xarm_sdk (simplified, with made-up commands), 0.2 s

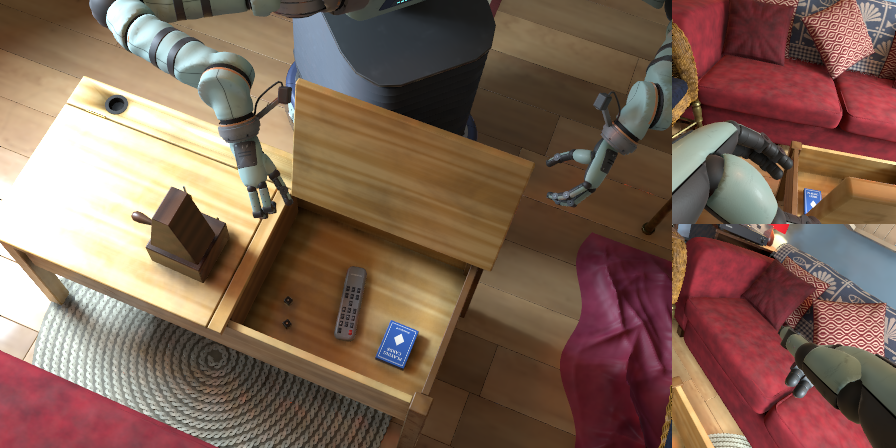R 438 -405 582, 20 24 -95, 92 -38 10, 0, tips 54 81 67, 19 68 88, 4 71 94. L 549 71 495, -41 -67 -62, -91 36 21, 46, tips 13 -10 104, 18 -69 106, 4 -69 105. Camera 1079 -548 1863, -39 16 -91, 37 93 0
right.set_servo_cartesian([437.7, -405.0, 582.1, 174.0, -17.1, 69.4])
right.set_gripper_position(0)
right.move_thumb(54.0, 80.5, 66.8)
right.move_index(19.3, 67.5, 88.0)
right.move_middle(4.0, 70.6, 93.6)
left.set_servo_cartesian([548.7, 71.1, 495.0, 161.0, -49.2, -96.7])
left.set_gripper_position(483)
left.move_thumb(12.6, -10.2, 104.3)
left.move_index(17.7, -68.5, 105.6)
left.move_middle(3.6, -68.6, 105.4)

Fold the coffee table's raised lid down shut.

right.set_servo_cartesian([446.5, -402.2, 566.4, 173.3, -19.6, 66.6])
right.move_thumb(53.7, 81.1, 67.0)
right.move_index(19.8, 67.6, 88.0)
right.move_middle(4.1, 70.9, 94.3)
left.set_servo_cartesian([538.3, 55.3, 469.2, 162.0, -48.5, -98.3])
left.set_gripper_position(486)
left.move_thumb(12.7, -10.0, 104.3)
left.move_index(17.7, -69.1, 105.6)
left.move_middle(3.6, -68.5, 105.4)
